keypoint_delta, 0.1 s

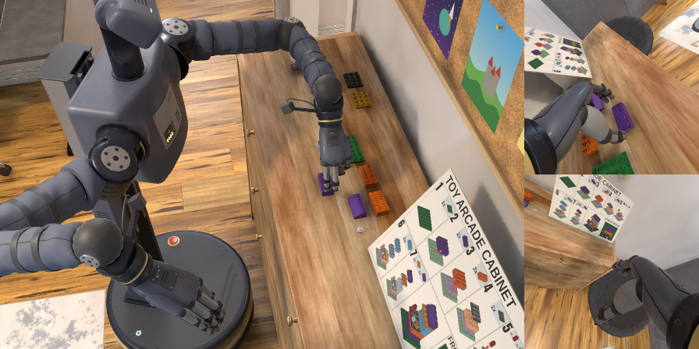R -170 910 469, 0 100 0, 98 0 -22, 96, tips 15 -12 123, 21 106 124, 4 106 125, -13 107 122, -28 104 102. L 118 1138 950, 0 100 0, -13 0 99, 70, tips 15 -4 124, 24 -89 125, 6 -89 125, -10 -41 66, -21 -39 60. Base. Camera 1187, -3 77 64, 100 4 0

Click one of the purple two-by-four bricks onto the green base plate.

R500500500 L500510501501501496498501504t500500500i500501500m500500500r500500500l501500500 B500500500
